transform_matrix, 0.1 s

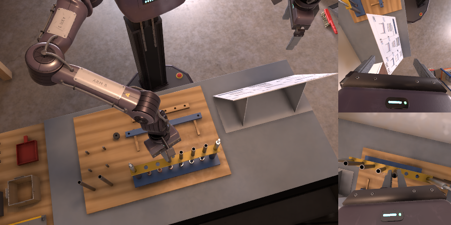R 598 -204 237, 34 4 -94, 11 -99 0, 13. L 464 299 475, 0 0 -100, -86 50 0, 110. Base. Camera 831 -284 1216, -36 15 -92, 45 89 -3
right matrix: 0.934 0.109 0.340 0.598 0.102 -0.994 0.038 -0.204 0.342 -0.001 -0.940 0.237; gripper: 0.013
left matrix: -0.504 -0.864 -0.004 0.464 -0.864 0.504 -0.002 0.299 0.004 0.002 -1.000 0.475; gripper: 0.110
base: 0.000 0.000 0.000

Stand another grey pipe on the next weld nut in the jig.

right matrix: 0.934 0.109 0.340 0.598 0.102 -0.994 0.038 -0.205 0.342 -0.001 -0.940 0.230; gripper: 0.000
